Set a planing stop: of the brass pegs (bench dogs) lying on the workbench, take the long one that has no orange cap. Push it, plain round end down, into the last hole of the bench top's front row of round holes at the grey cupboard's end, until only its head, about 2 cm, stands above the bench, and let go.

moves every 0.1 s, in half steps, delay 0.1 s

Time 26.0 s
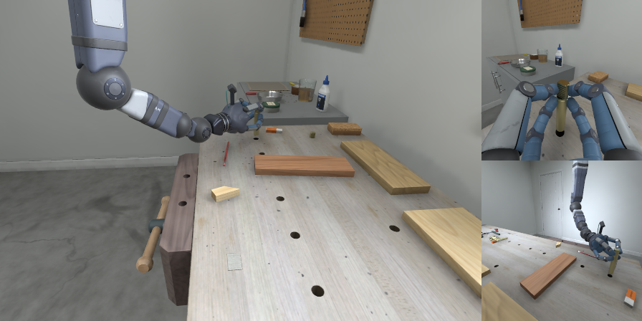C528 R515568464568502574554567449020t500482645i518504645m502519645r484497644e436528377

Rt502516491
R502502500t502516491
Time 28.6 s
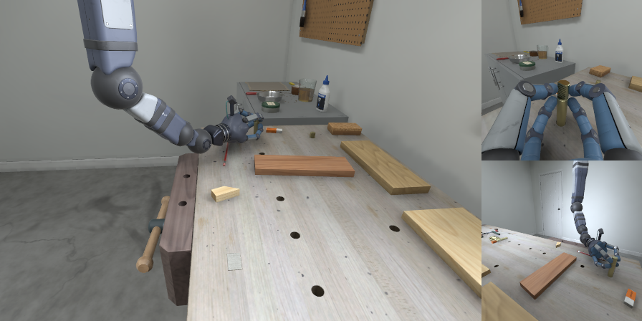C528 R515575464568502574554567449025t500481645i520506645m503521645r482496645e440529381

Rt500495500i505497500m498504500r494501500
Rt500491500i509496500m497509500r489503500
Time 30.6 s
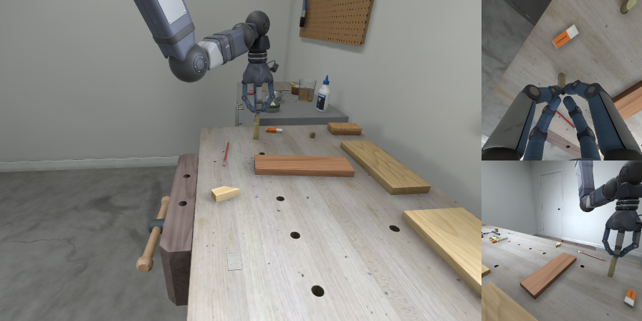C528 R516564465502600502504502400008t500489647i516500647m500513647r489500647e472520416

R500500500t500505500i495500500m500494499r507500499
Rt500505500i495500500m500493499
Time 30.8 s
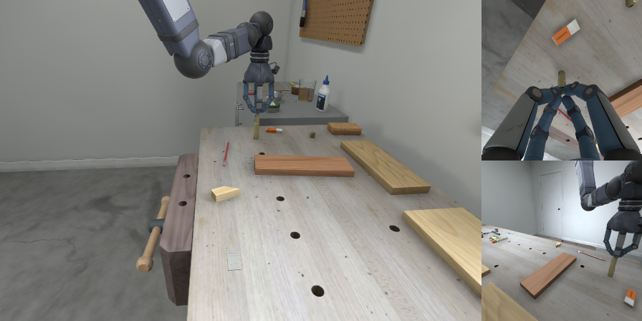C528 R516564465500600500504500400004t500491647i513500647m500511647r490500648e473519417

Ri494500500
R500502500i494500499
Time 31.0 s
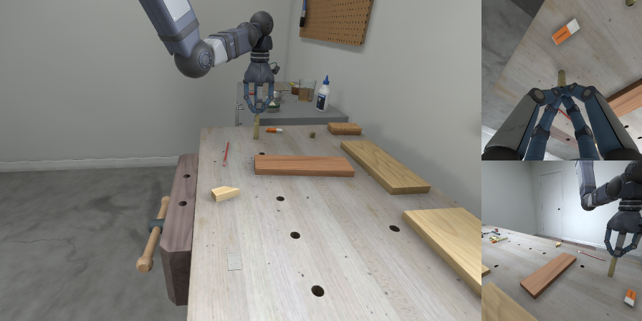C528 R516564465500600500504500400001t500492648i512500648m500509648r491500649e473519417

R500510500t500504498m500496498
R500520500t500507496i493500496m500491496r510500495
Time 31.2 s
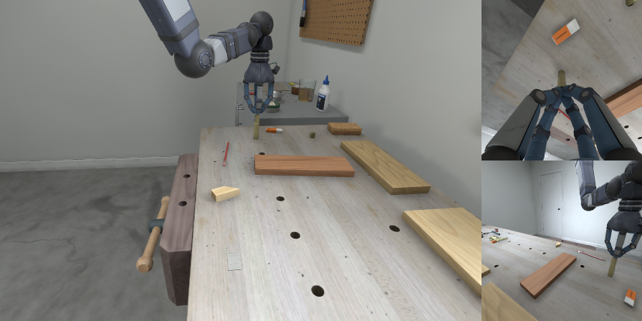C528 R516564465500600500504500400001t500492648i511500648m500509648r490500649e472520417

R500526500i493500496
R500528500i493500496r511499495
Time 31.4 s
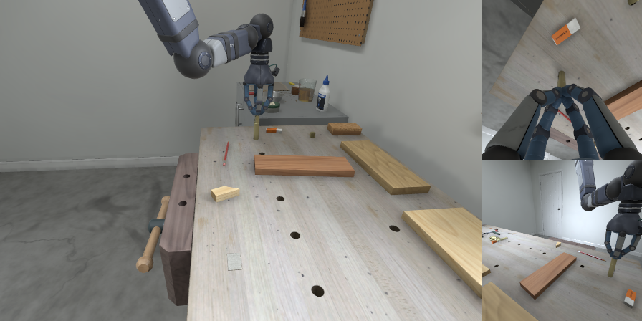C528 R516567465500600500504500400000t500493648i510500648m500508648r491501649e472520416

R500530500m500492496r510500495
R500534500
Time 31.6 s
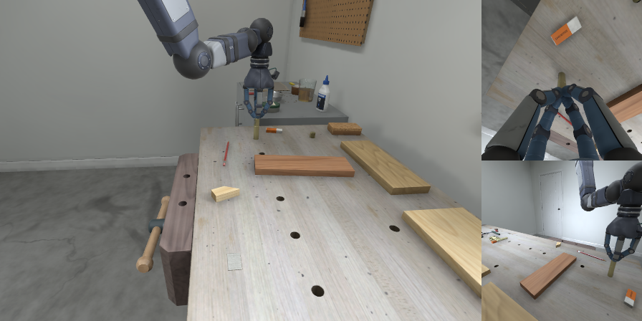C528 R516570465500600500504500400000t500493648i510500648m501508648r491501649e472520416

R500534500t500506497r509500495
R500534500
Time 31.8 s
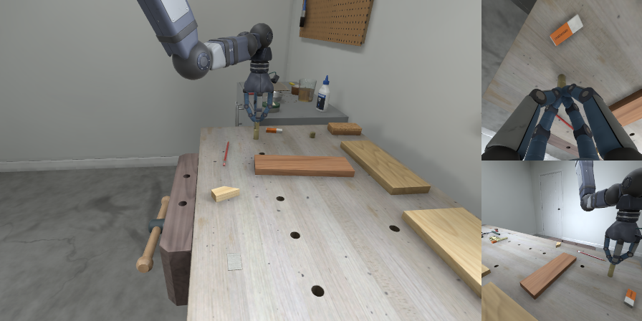C528 R516573465500600500504500400000t500493648i510500648m501508648r491501649e471520416

R500532500
R498530500t500505497m500493496
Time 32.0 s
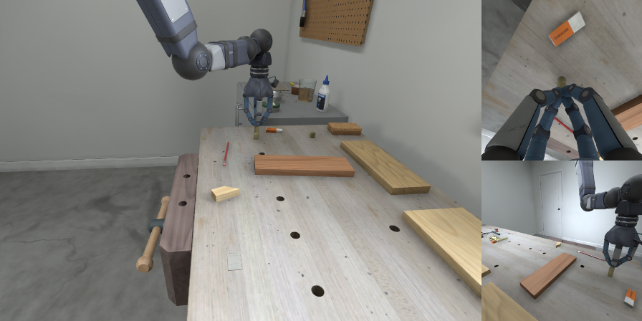C528 R516577465500600500504500400000t500493648i510500648m501508648r491501649e471521415

R500526500r509501496
R500522500
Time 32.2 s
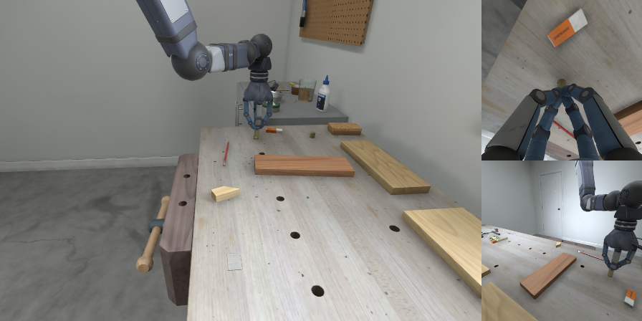C528 R516580465500600500504500400000t500493648i510500648m501508648r491501648e471521415

R500514500t500505497r508501496
R500508500m501493496
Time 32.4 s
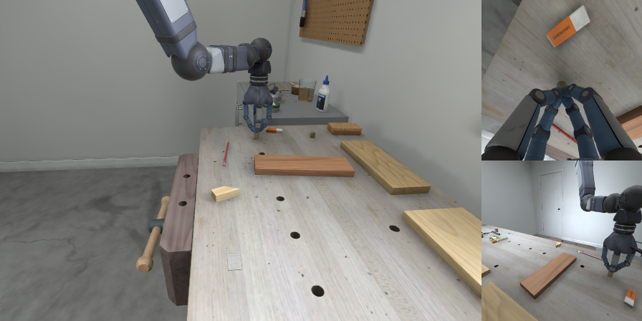C528 R516582465500600500504500400000t500493647i510500648m501508648r491501649e471521415

Ri494500496
Rr508500495
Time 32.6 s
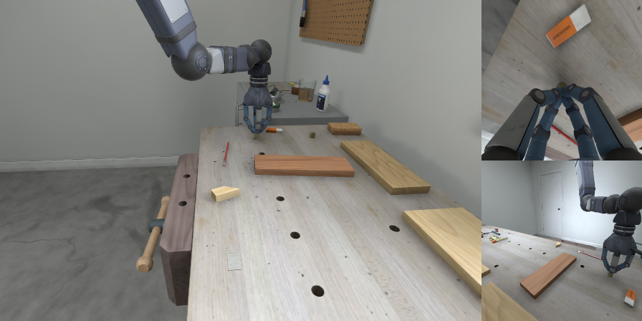C528 R516582465500600500504500400000t500493647i510500647m501508647r491501649e471521415

R500502500
Ri494500497
R500500500t500504497
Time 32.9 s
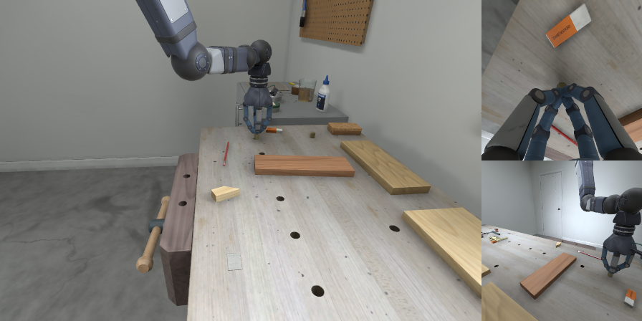C528 R516583465500600500504500400000t500493647i511500647m501508647r491501648e471521415

R500492500m501494496r507500496
R500480500m501495497
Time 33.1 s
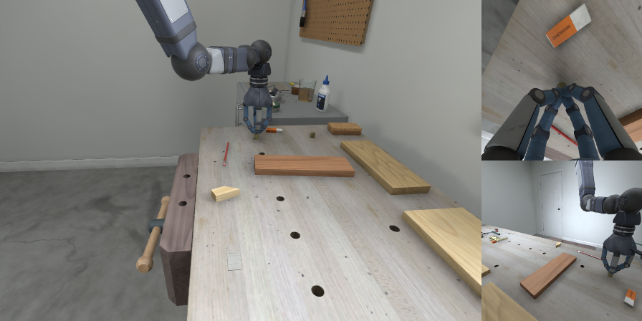C528 R516582465500600500504500400000t500493647i511500647m501508647r491501648e471521415

R500466500t500495500i502500499m501503499r497501499
R500456500t500482500i515500500m501518500r483501500
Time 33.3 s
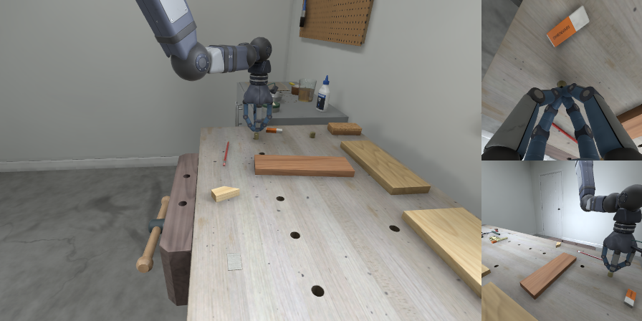C528 R516580465500600500504500400000t500492647i511500647m501508647r491501648e471521415

R500452500t500472501i523500500m501526500r474501500
R500454500t500479499m500522500r478500500
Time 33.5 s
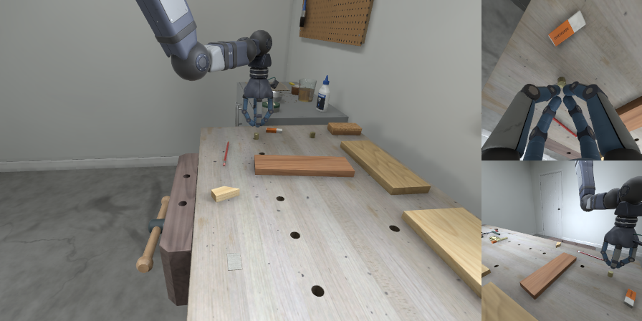C528 R516573465501600500504500400030t500476647i522500647m502522647r478502647e471521415

R500460500t500490499
R500468500m499505500
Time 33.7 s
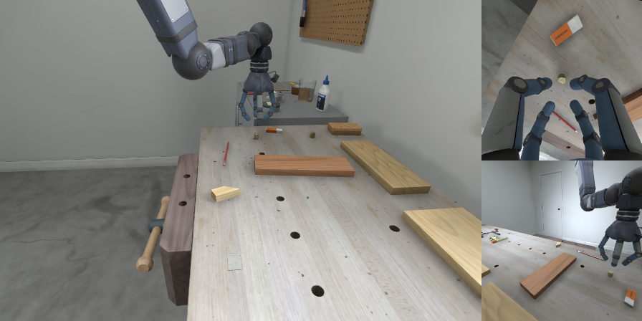C528 R516569465501600500504500400051t500466646i532500647m502532646r467502647e472520416

R500478500i501500500r499499500
R500488502m499500500
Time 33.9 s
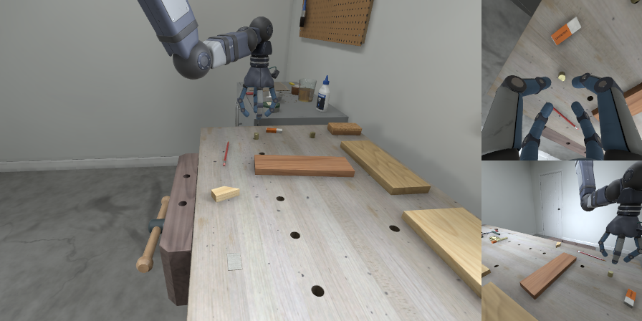C528 R516566465501600500504500400052t500466646i534500647m501534646r465501647e472520416

R500494500
Rt500501500r501499500
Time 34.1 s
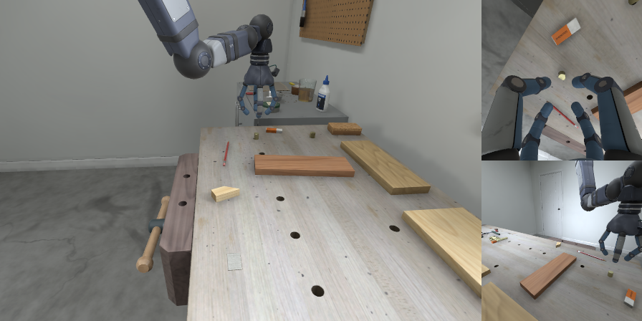C528 R516565465500600500504500400052t500466646i534500647m501534647r466501647e472520417

hold
Rm499499500
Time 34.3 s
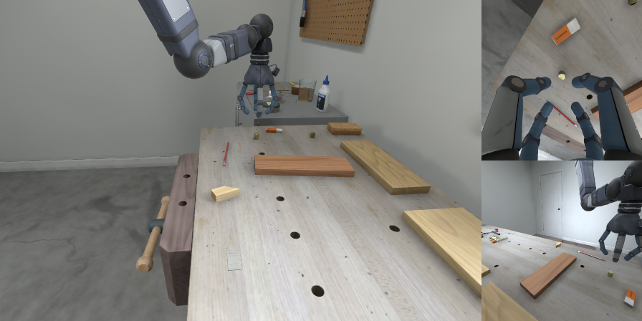C528 R516565465500600500504500400051t500466646i534500647m501534647r466500647e472520417

Rr501500500
hold
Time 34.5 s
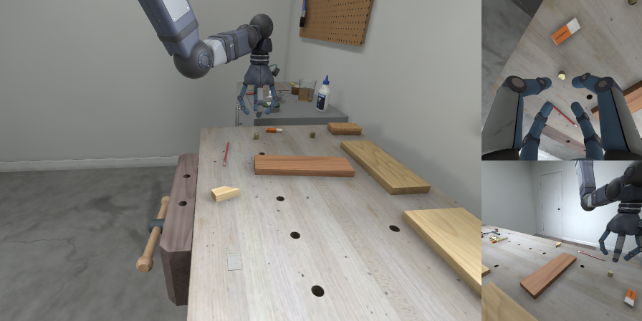C528 R516565464500600500504500400051t500467646i534500647m500533646r466500647e472520417

hold
hold
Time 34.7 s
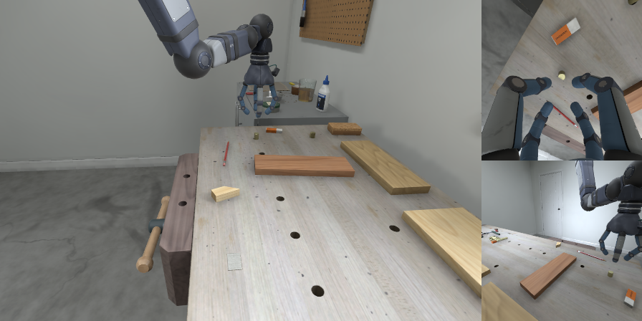C528 R516565464500600500504500400050t500467646i534500647m500533646r467500647e472520417

hold
hold
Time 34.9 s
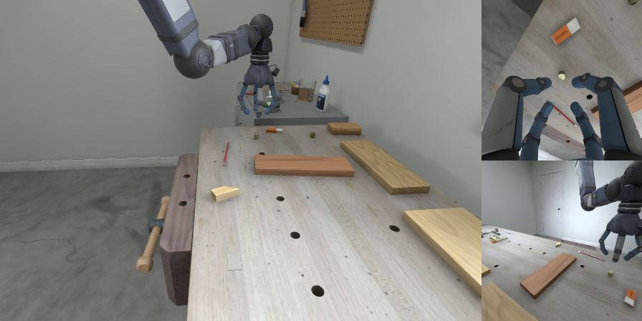C528 R516566464500600500504500400050t500467646i534500647m500533646r467500647e472520417

done
